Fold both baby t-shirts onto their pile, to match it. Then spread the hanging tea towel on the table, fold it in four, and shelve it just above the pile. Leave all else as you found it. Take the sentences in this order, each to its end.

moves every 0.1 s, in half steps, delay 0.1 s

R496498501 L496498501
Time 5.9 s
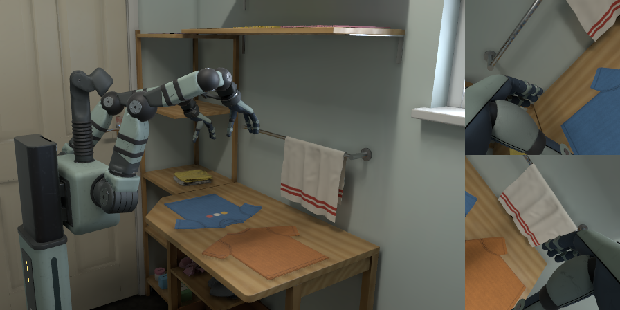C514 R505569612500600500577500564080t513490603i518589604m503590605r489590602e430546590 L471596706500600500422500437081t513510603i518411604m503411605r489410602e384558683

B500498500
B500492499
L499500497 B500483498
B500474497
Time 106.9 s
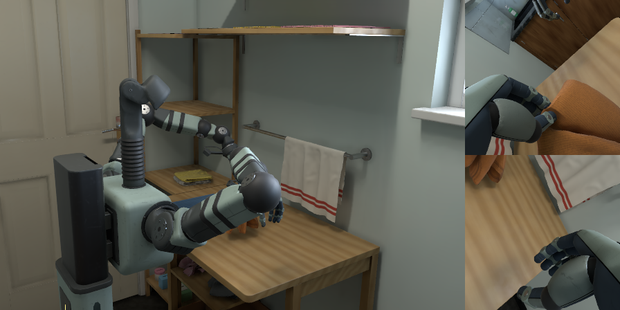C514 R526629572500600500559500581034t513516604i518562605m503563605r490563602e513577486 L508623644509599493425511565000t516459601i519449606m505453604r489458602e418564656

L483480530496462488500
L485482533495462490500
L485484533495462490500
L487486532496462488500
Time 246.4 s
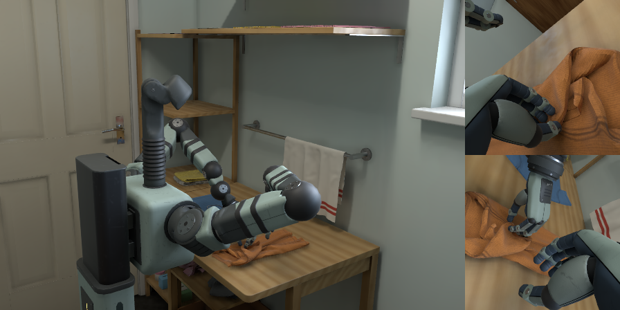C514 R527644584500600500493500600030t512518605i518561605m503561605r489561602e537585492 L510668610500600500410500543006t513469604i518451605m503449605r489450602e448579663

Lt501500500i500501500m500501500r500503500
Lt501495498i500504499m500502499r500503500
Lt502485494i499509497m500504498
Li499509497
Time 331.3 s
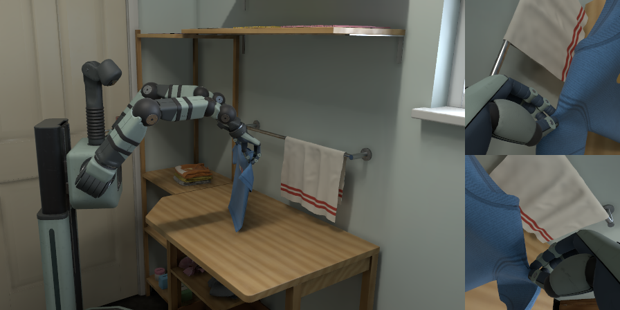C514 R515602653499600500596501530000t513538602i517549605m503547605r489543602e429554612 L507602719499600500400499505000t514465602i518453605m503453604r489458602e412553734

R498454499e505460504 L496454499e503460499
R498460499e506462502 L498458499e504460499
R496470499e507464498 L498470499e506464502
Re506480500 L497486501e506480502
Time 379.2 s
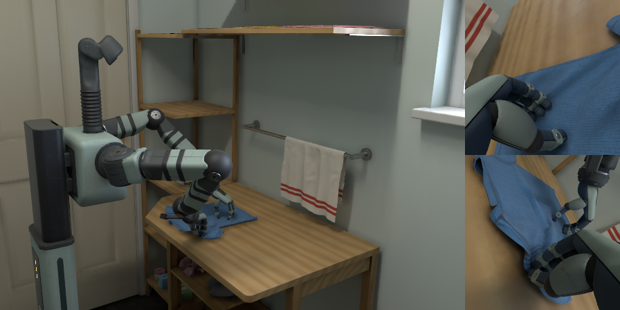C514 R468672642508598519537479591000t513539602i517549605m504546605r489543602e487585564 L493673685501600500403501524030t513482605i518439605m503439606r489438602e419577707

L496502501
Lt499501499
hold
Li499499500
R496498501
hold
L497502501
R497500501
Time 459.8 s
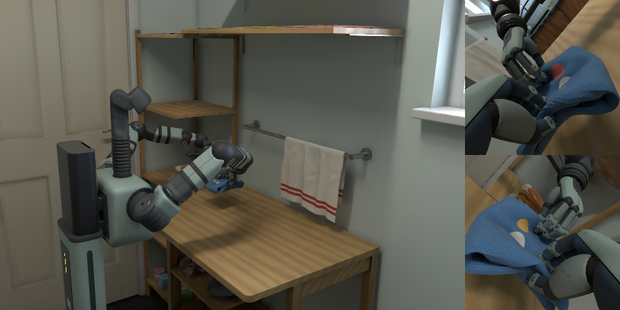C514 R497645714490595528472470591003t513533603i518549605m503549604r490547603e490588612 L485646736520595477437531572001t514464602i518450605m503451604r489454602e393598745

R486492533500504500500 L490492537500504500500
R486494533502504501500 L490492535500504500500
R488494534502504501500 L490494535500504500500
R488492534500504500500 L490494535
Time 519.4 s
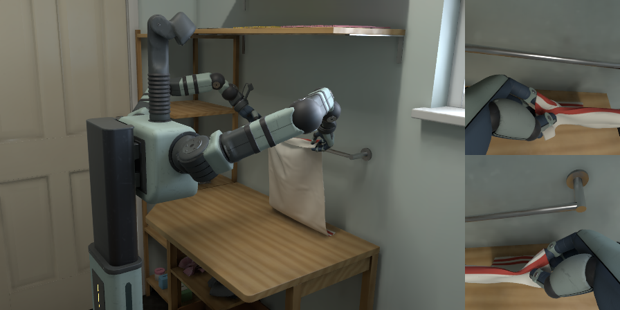C514 R569581636444552564581551529000t513540601i518547604m504548604r489544602e543543534 L531581693539552425442450435000t514460602i518451606m503463603r490462602e428546701

R480520485 L479520487
R478522484499500502500 L477522486499500502500
R474526483 L474526483499500504500
R474530483499500504500 L473528480
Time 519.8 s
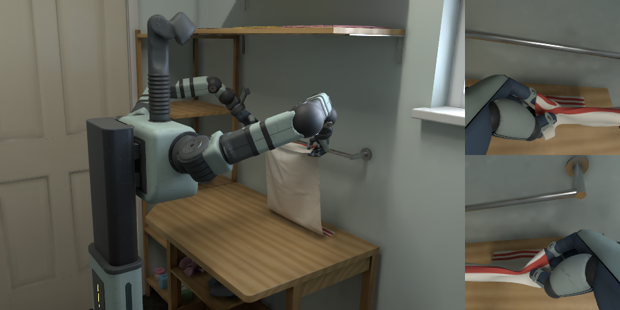C514 R565586633443552564580552529000t513540601i518547604m504548604r489544602e544545531 L526586690539552424443449436000t514460602i518451606m503463603r490462602e424548702

R473532480 L473530480497500501500
R471532480497500503500 L471532480497500503500
R467532478 L469534479
R467534478497498503500 L467534478499500504500
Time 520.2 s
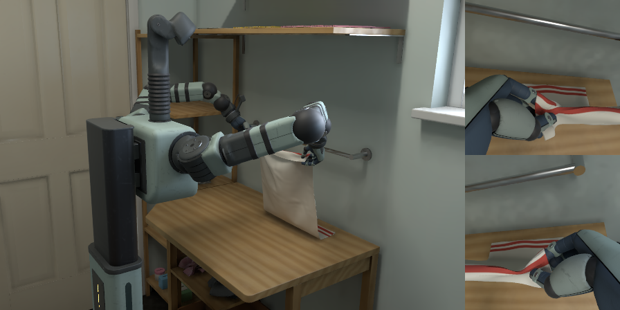C514 R560593629442552563579554528000t513540601i518547604m504548604r489544602e544548526 L521593686538551423444446437000t514460602i518451606m503463603r490462602e419551703

R467536478 L467536478499502504500
R467536478499500504500 L467536478497502503500
R468538476499500504500e503526480 L467536478497500503500
R468536476499500504500 L467536478499500504500
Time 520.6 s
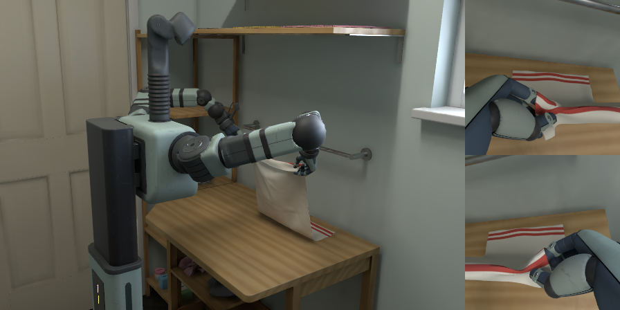C514 R553601625441551562578556528000t513540601i518547604m504548604r489544602e543551521 L514601682536551422445444438000t514460602i518451606m503462603r490462602e414555704

R465536478497500503500 L468536476499500504500e482524504
R467534478497500503500 L468536476497500503500
R469534479 L469534479497500503500
R469532479499498504500 L470532481
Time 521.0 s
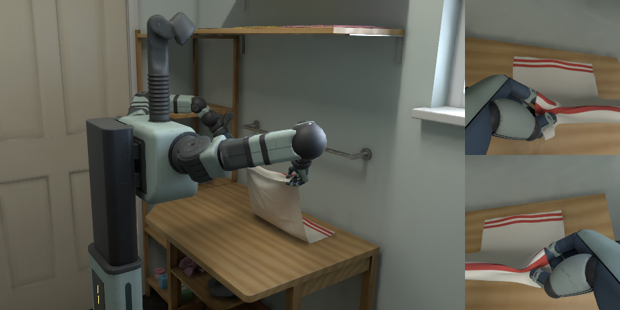C514 R547609620440551561577559527000t513540601i518547604m504548604r489544602e543556517 L508609677535551421447441439000t514460602i518451606m503462603r490462602e409560705

R471532480 L471530480499500502500
R475530481499500502500 L473530480497500503500
R476528483499500502500 L474528483
R476524483497500503500 L477524486499500504500
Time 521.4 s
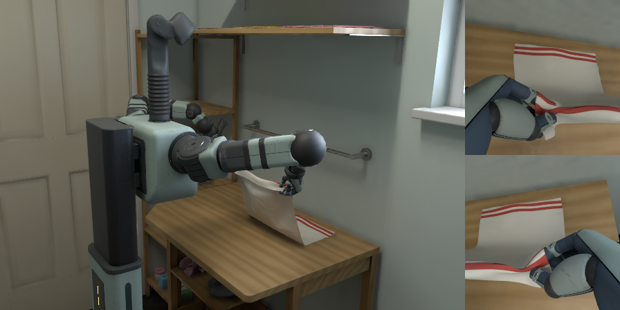C514 R541616616439550561575560527000t513540601i518547604m504548604r489544602e543559514 L502616673534550420448439440000t514460602i518451606m503462603r490462602e405563705

R479520487 L479520487
R483518488499500502500 L483518488
R490510492 L490510492
L495502496
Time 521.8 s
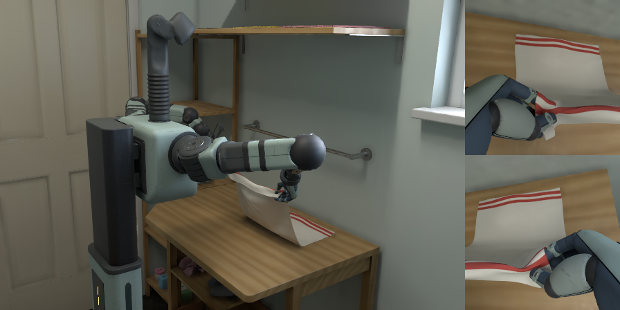C514 R537620614438550560574562526000t513540601i518547604m504548604r489544602e542561512 L498620671533550420449439440000t514460602i518451606m503462603r490462602e403565705

hold
R498500499
hold
L500498500
R502498501 L502498501 B499500500
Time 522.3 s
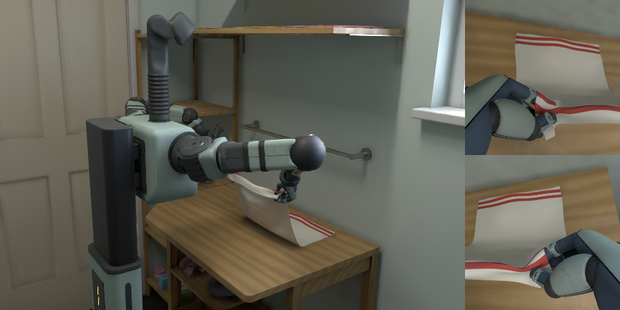C514 R537620614438550560574562526000t513540601i518547604m504548604r489544602e542561512 L498620671533550420449439440000t514460602i518451606m503462603r490462602e402565705

R506498502 L506500502 B497501500
R508498503 L508500503 B494501500
R509498505 L507498504 B493501500
R511498506 L511498506 B492501500
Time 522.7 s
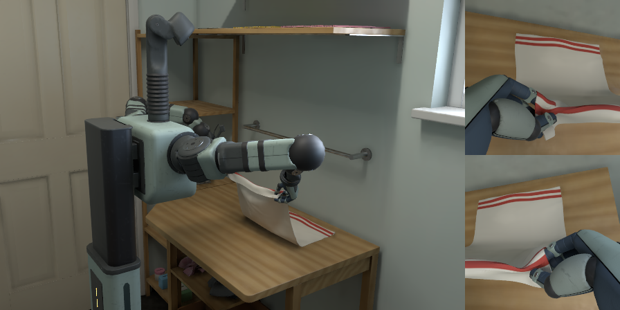C514 R537620614437550560574562526000t513540601i518547604m504548604r489544602e541561512 L498620671533550420449438440000t514460602i518451606m503462603r490462602e402565705

R516500508 L516498508 B490501500
R520500509 L520500509 B488501500
R520498509 L520498509 B488501500
R522498510 L520498509 B487502500
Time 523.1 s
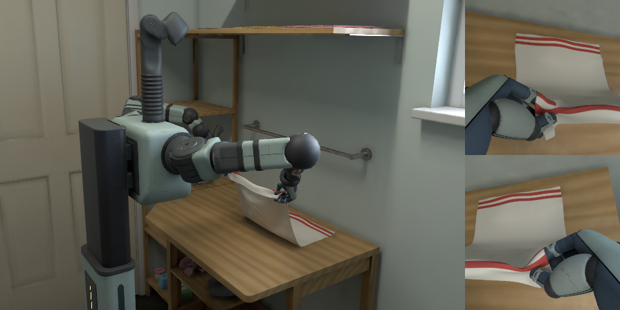C514 R537620614437550560574562526000t513540601i518547604m504548604r489544602e539561512 L498620671533550420449438440000t514460602i518451606m503462603r490462602e402564703

R523500512 L523498512 B486502500
R525500513 L525500515 B484502500
R527498514 L525500515 B484502500
R527498514 L527498514 B484502499
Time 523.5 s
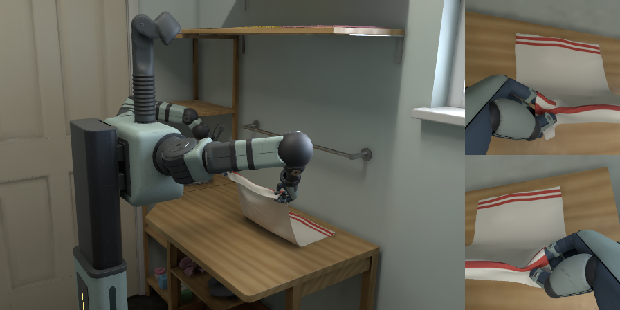C514 R537620614437550560574562526000t513540601i518547604m504548604r489544602e535560513 L498620671533550420449438440000t514460602i518451606m503462603r490462602e402563701

R527498514 L527498514500500500500 B483502499
R529500514 L529498514 B483502500
R527500514 L527498514 B483502500
R527498514 L527498514 B484502500
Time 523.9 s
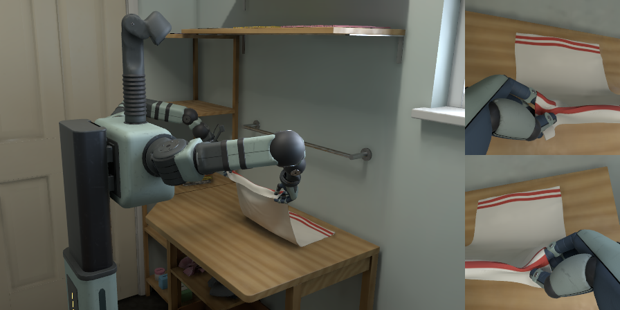C514 R537620614438550560574562526000t513540601i518547604m504548604r489544602e530559514 L498620671533550420449438440000t514460602i518451606m503462603r490462602e402562697

R527498514 L525500513 B484502500
R525498513 L525498513 B485502500
R524500510 L523498512 B486501500
R522500510 L522498510 B487501500
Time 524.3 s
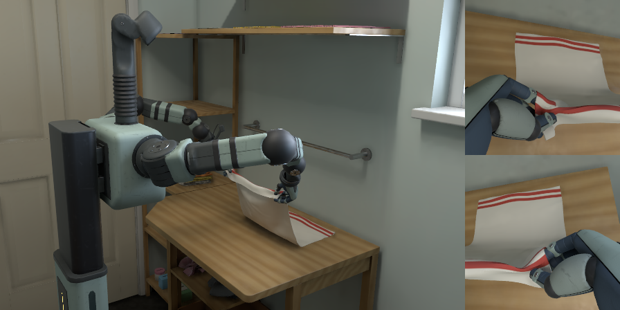C514 R537620614438550560574562526000t513540601i518547604m504548604r489544602e525559515 L498620671533550420449438440000t514460602i518451606m503462603r490462602e401561694

R520498509 L520500509 B487501500
R518498508 L518498508 B488502500
R514498509 L514498507 B490501500
R513500506 L511498506 B492501500
